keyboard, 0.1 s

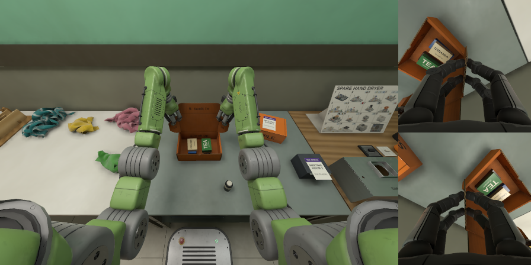R 132 505 505, -9 99 12, -73 1 -68, 0, tips 18 -5 147, 18 7 146, -18 8 146, -18 -5 145. L -132 505 507, 9 99 11, -72 -1 69, 0, tips 19 8 147, 18 -5 145, -18 -8 147, -18 5 145. Base. Head 0 50. Camera 700, 0 76 64, 100 0 0

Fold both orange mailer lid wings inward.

R> a3 s3 i1 e8 L> d3 f1 s4 i1 q7
